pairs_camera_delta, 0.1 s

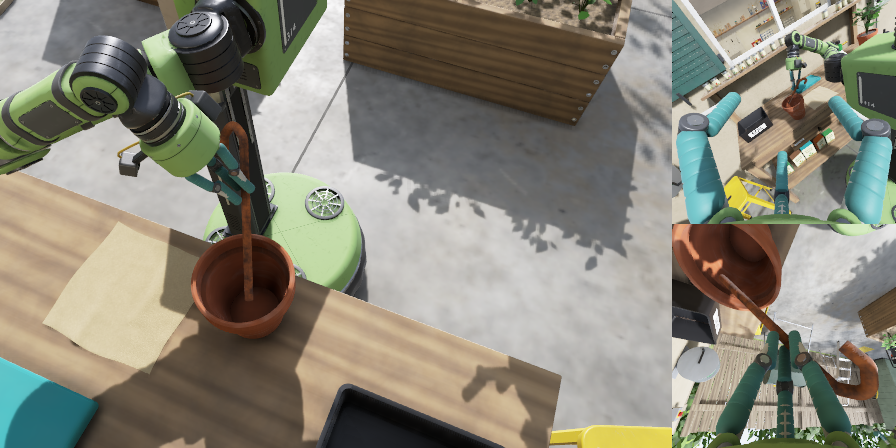R -137 -49 720, 45 47 76, -49 -58 65, 15. L 207 -440 719, -72 63 -28, -69 -65 32, 102. Camera 853, 0 -50 -87

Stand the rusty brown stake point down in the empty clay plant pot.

R: position x=+7 y=+28 z=+27 rotation rx=+6.5 ry=+3.2 rz=+6.8 grip=-15 | L: position x=+0 y=+0 z=+0
